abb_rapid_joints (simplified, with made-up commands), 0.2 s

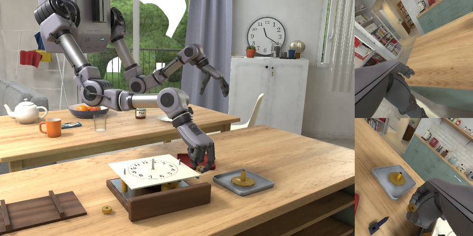R joints 33 9 63 -2 -61 18, 657 -384 908, 0 1 -100, 94 -34 -1, 17, tips 16 31 124, 22 64 125, 5 61 125, -12 43 56, -28 40 51. L joints 20 2 109 2 -93 1, 550 280 1026, 0 0 -100, -100 0 0, 96, tips 15 12 123, 26 -105 124, 5 -106 125, -16 -106 122, -40 -102 103. Torso joints 537. Base. Camera 889 -1375 1301, -29 93 -23, 95 30 2
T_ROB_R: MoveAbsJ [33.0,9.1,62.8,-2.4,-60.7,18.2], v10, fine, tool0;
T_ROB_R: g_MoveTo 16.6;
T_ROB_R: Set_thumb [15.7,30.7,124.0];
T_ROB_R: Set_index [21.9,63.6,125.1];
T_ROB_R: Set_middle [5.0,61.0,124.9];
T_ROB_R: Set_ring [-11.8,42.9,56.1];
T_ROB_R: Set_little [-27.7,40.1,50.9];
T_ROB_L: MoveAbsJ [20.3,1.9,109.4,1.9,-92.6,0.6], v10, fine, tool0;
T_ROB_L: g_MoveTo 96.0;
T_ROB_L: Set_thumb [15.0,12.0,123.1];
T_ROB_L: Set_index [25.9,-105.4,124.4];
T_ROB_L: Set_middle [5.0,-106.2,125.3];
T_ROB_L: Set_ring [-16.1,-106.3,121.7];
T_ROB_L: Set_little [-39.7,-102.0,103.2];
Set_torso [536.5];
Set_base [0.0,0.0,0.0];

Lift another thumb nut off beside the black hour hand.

T_ROB_R: MoveAbsJ [34.5,6.4,53.7,-12.2,-55.2,29.9], v200, fine, tool0;
T_ROB_R: g_MoveTo 2.1;
T_ROB_R: Set_thumb [18.5,51.8,116.9];
T_ROB_R: Set_index [21.0,52.1,121.3];
T_ROB_R: Set_middle [5.0,52.3,120.3];
T_ROB_R: Set_ring [-11.6,42.1,55.7];
T_ROB_R: Set_little [-27.5,40.2,50.9];
